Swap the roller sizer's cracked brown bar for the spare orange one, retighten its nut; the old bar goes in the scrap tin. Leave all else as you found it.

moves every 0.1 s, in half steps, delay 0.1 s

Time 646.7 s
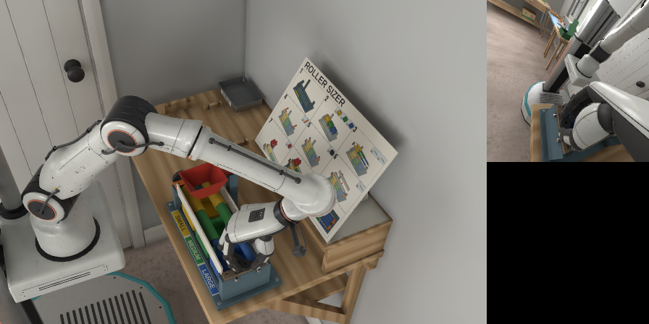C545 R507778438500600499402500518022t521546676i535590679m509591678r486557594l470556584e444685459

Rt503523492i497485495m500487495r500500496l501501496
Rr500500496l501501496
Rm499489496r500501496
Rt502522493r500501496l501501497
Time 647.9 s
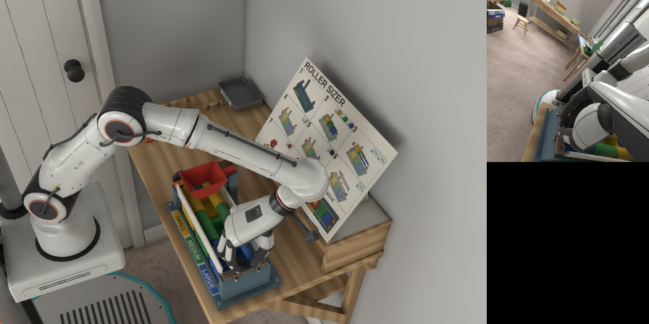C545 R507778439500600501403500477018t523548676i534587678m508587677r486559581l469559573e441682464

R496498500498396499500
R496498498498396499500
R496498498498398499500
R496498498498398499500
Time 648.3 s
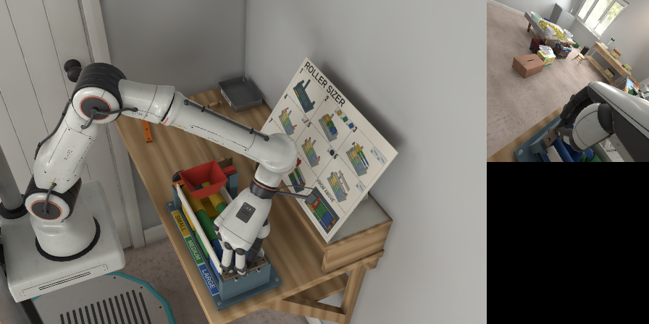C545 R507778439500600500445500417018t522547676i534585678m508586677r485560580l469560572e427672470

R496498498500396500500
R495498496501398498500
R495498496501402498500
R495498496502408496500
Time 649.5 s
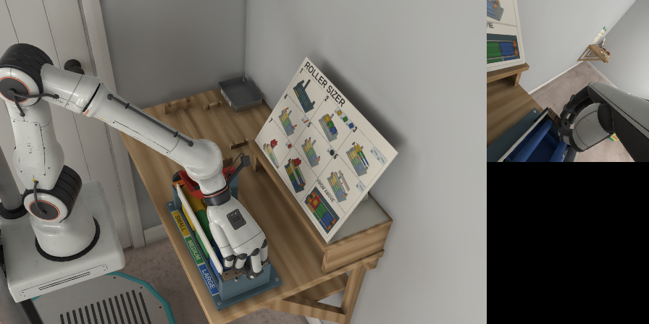C545 R506778439500600500562500421019t522546676i535586678m508587678r486561579l469560572e392663470

R501496498500596500500t500499499i499501499m500502499
R503498499499604502500t501499500i500502500m500503500
R504500500499608502500t501494500i500508500m500507500r500498503l501498503
R502502501499610502500t500493500i500507500r500498505l500498505
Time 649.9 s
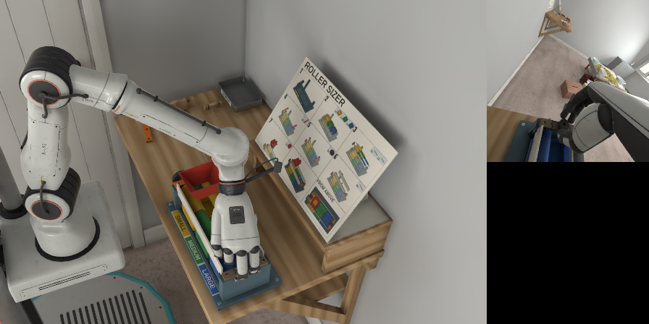C545 R506777439501600500502500400025t522542676i534588678m508589677r486561579l469560572e408665471

R500502500501612503500t499495500i499505500m501504500r500500508l501497508
R500502500501612503500t499499500m501502500r500499507l500499505
R503502499501612503500r500499503l500500504
R501502498502610501500r500500503l501500502
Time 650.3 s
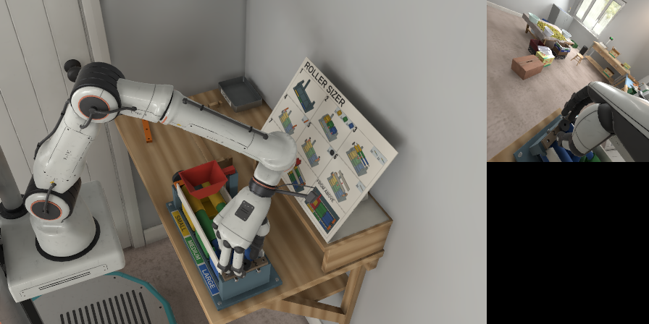C545 R507777439501600499428500431037t522536676i534596678m509595677r486559587l469557579e431674469

R499500497502610501500r500500503l501500502
R499500497502612501500i500499500r500499505l501499504
R499500497503612499500t500506500i500493500m500495500
R499500497503610499500t500512500i500489500m500489500
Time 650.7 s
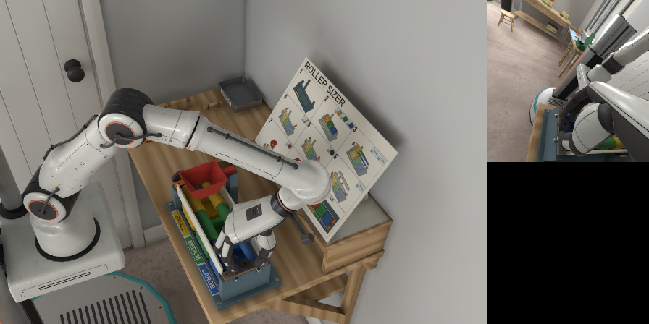C545 R507777438500600498400500506037t521537676i534596678m509596677r486558592l469556583e443684461

R496498498503584499500t500503499i500498499m500499500
R498498499503544497500t500507498i499497498m500498499r500500497l501500497
R499498502503488497500t501512496i499495498m500496497r500500496
R499498502503434499500t501517496i499491498m500492497r500500496l501501496
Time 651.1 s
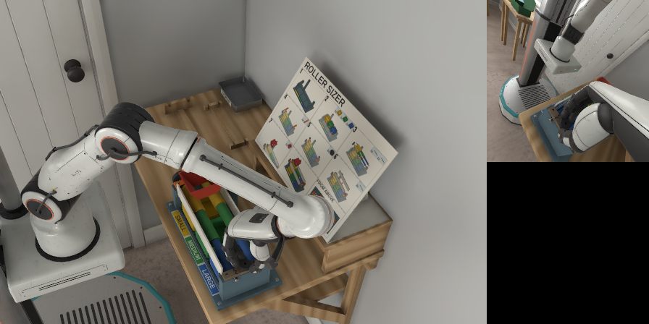C545 R507778438499600499421500561024t521544676i534589677m509591677r486557593l470556584e443685453

R498500504501402498500t501515496r500500496l501501496
R498500504500392500500r500500496
R497500503499388502500m499493498r500501496l501501497
R497500501499388502500r500501496l500501497
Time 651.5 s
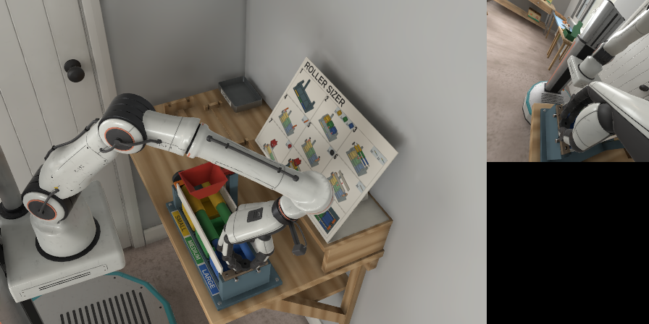C545 R507778438501600500400501504020t522547675i534587677m509589677r486557587l470557579e443684460

R496500500498388499500r500501496l500501497
R496500500498388499500r499501496l500501497
R496500500497390501500
R496500500497390501500r499501497l500501498
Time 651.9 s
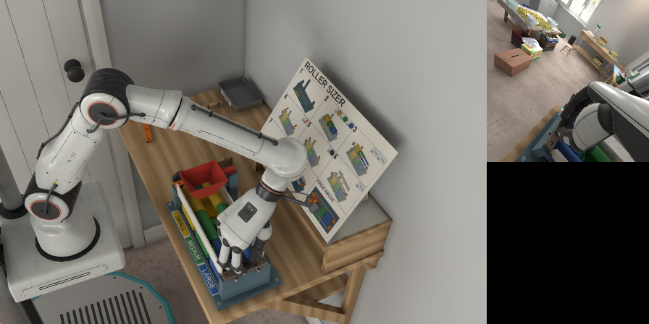C545 R507778439501600501430501428020t522546676i534587677m508588677r486558582l470558575e431674469

R496500500498390499500
R494500498501392498500r500502498
R494500498501396498500
R494500498499400497500
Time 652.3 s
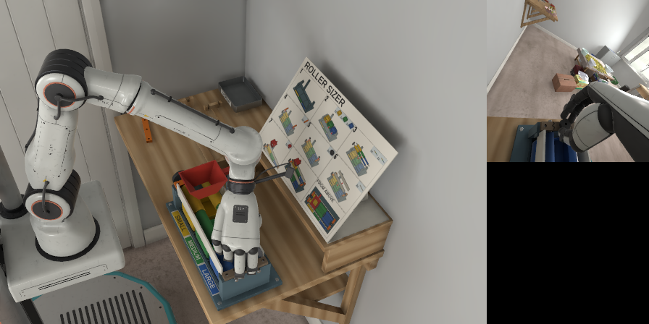C545 R507778439500600501504501400020t522546676i534586677m508588677r486559580l469559573e409665471

R494500498499410497500t501511497i499496499m500497499
R497500497499444497500t500503499i500499500m500499500
R497500497499488497500t500499500i500501500m500501500r500499500
R499500497501538498500t499499500m500502500
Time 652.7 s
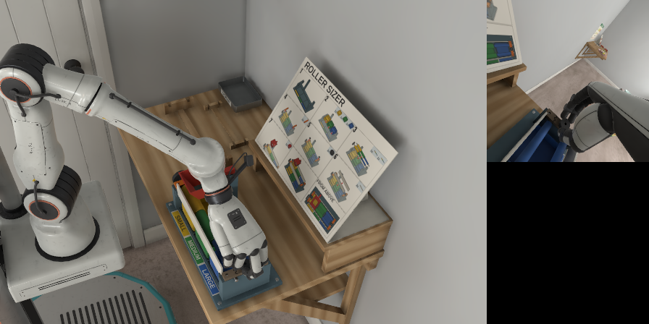C545 R506778439500600500561500421021t523545676i534587677m508588677r486560579l469559573e393663470

R501498498500578500500t499499500i500502500m500502500
R503498499497598501500t499498500i500502500m500503500
R502500501497602501500t500496500i500504500m500503500
R502502501499606502500
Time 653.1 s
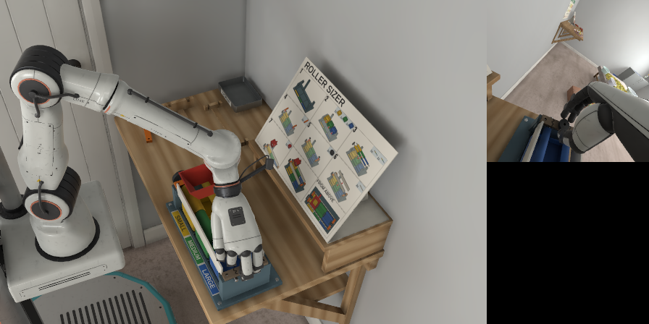C545 R506777439501600500518500402026t522543676i534589677m508591677r486559580l469559573e404664471

R502500501501610503500
R502502501501610503500t500499500i500502500m500502500r500500504l501498503
R502502501501610503500t500499500i500502500r500499505l501497505
R501502498501610503500t500498501m500502501r500498510l501498508
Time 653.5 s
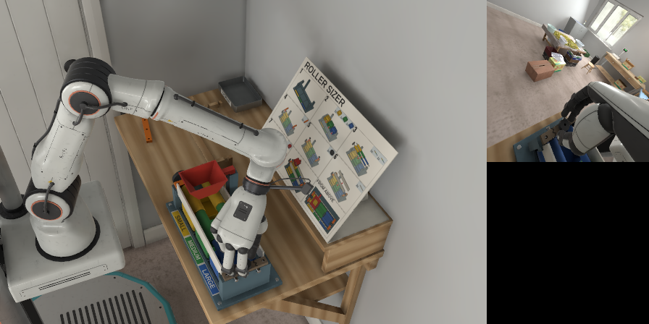C545 R507777439501600499442500419032t522539676i534593677m508593677r486559581l469559573e426672470

R501502498502612501500i500502501l500499506
R499502497502612501500r500499506l500499505
R499500497502612501500t500502500i499500500m500499500r500500504l501499504
R499500497502610501500t500506500i500493500m500494500r500500503
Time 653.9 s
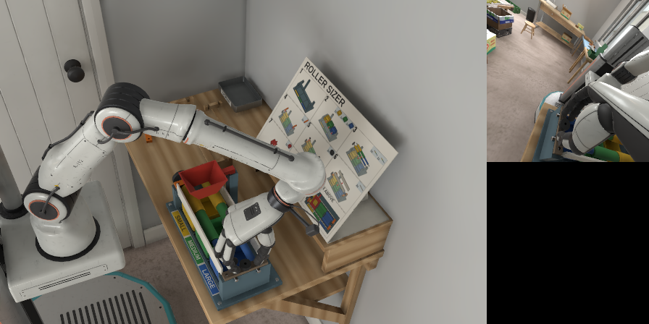C545 R507777439500600498401500488037t521537677i534596678m508595678r486557591l469556582e442682463

R499500497503608499500t500506500i500489500m501489500
R496498498503580499500t500506500i500495500m501495500
R496498498503540497500t500505500m500501500
R500498500503482497500t500505499
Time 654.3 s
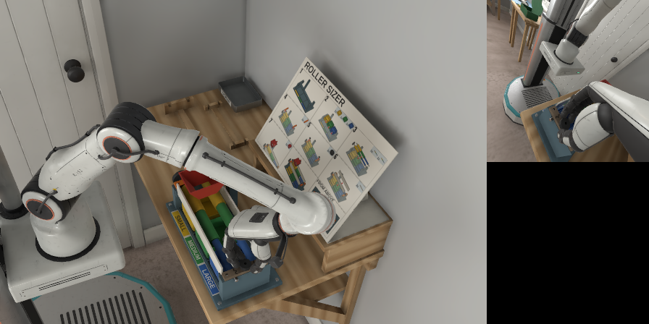C545 R507778438498600499418499558023t522544677i534588679m509589679r486557594l470555585e443685453

R499498502503430499500i499494498m499494498r500500499l500500499
R498500504501400498500t501509497i499490498m500490497r500500496l500500497
R498500504498388499500t501515495i499488497m500488496l501500496
R499498502498386499500t500517494r500500496l501501496
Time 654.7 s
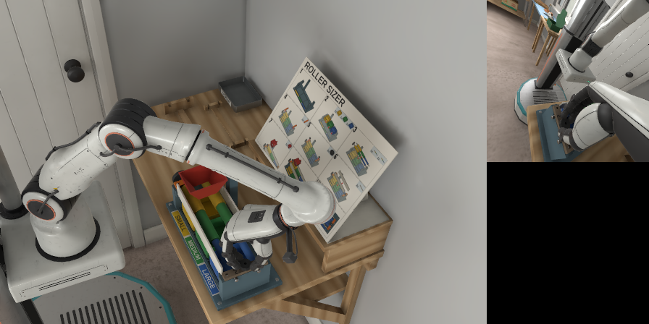C545 R507778438500600501403500523020t522546677i534587678m509588678r486557592l470555583e444685458

R500498500499388502500r500500496l501501496
R500498500497388501500r500500496l501501496
R497498501498388499500t501517495r500501496l501501497
R497498501498390499500r500501496l500501497
